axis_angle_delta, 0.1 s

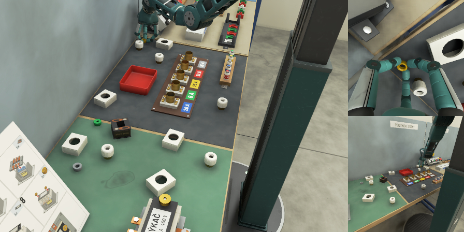R 516 -356 15, 7 -1 -100, -40 92 -3, 20, tips 0 -21 152, 10 6 148, -19 11 152. Base. Camera 117 1059 749, 13 -77 -62, -97 -22 8

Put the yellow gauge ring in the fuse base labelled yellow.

position: -0.5 0.0 -0.1; rotation: 0.37 0.93 -0.05 0.1; gripper: 0.5; thumb: 0.0 0.7 -0.3; index: -0.1 -0.1 0.0; middle: 0.9 -0.5 -0.4
base: 0.0 0.0 0.0
